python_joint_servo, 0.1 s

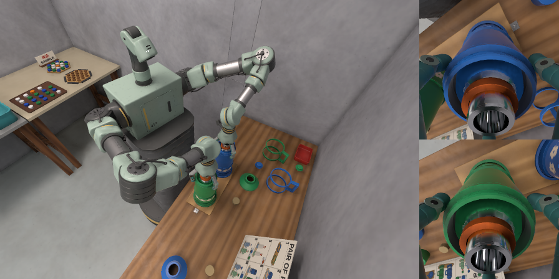R joints 105 12 -110 112 -106 82 -161, 403 0 222, 0 0 -100, 60 80 0, 102, tips 0 -60 147, 51 29 147, -50 29 147. L joints -59 143 46 136 -107 67 173, 352 195 221, 0 2 -100, -22 98 2, 102, tips 0 61 147, 50 -28 146, -50 -29 146. Torso joints 428. Base. Camera 683 -312 1025, -42 47 -78, 71 70 4
right.servo_j([1.828, 0.207, -1.920, 1.948, -1.849, 1.430, -2.805])
right.gripper.move(0.102)
right.move_thumb(0.000, -0.060, 0.147)
right.move_index(0.051, 0.029, 0.147)
right.move_middle(-0.050, 0.029, 0.147)
left.servo_j([-1.024, 2.493, 0.797, 2.372, -1.874, 1.172, 3.020])
left.gripper.move(0.102)
left.move_thumb(0.000, 0.061, 0.147)
left.move_index(0.050, -0.028, 0.146)
left.move_middle(-0.050, -0.029, 0.146)
torso.move(0.428)
base.move(0.000, 0.000, 0.000)

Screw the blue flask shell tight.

right.servo_j([1.822, 0.205, -1.924, 1.949, -1.855, 1.426, -2.799])
right.gripper.move(0.083)
right.move_thumb(0.000, -0.027, 0.142)
right.move_index(0.007, 0.004, 0.134)
right.move_middle(-0.006, 0.004, 0.134)
left.servo_j([-1.032, 2.494, 0.793, 2.374, -1.885, 1.168, 3.029])
left.gripper.move(0.083)
left.move_thumb(0.000, 0.028, 0.143)
left.move_index(0.006, -0.004, 0.134)
left.move_middle(-0.006, -0.004, 0.134)
